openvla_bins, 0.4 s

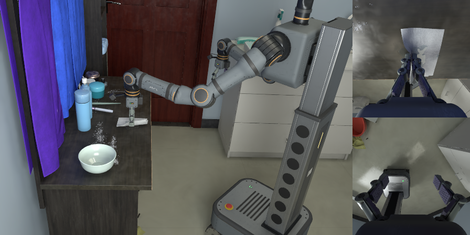R 255 -215 2116, -7 86 51, 66 -34 67, 106. L -206 22 1639, -8 86 50, -7 -51 86, 2. Camera 884, 7 -86 -51

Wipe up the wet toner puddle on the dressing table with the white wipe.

128 128 128 128 128 128 255 131 127 61 120 127 126 13
